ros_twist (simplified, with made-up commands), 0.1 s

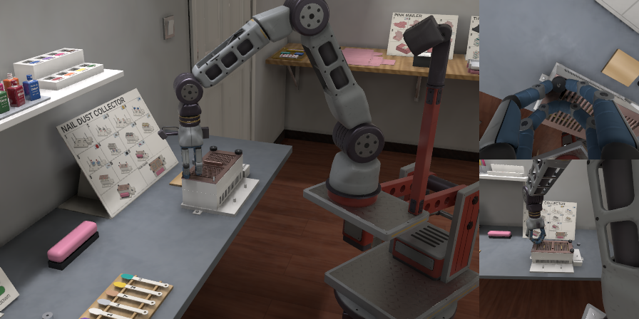R 789 -211 896, -1 0 -100, -47 -89 0, 16, tips 18 -16 146, 18 16 146, -18 5 142, -18 -5 142. Base. Camera 1489 954 1530, -55 -73 -40, -80 60 0

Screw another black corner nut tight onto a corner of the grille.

twist: {linear: {x: 0.002, y: 0.005, z: 0.000}, angular: {x: 0.00, y: 0.00, z: -0.29}}
gripper: {position: 0.002}
thumb: {thumb_x: 0.000, thumb_y: 0.000, thumb_z: 0.000}
index: {index_x: 0.000, index_y: 0.000, index_z: 0.000}
middle: {middle_x: 0.000, middle_y: 0.000, middle_z: 0.000}
ring: {ring_x: 0.000, ring_y: 0.000, ring_z: 0.000}
cmd_vel: {linear: {x: 0.000, y: 0.000}, angular: {z: 0.00}}
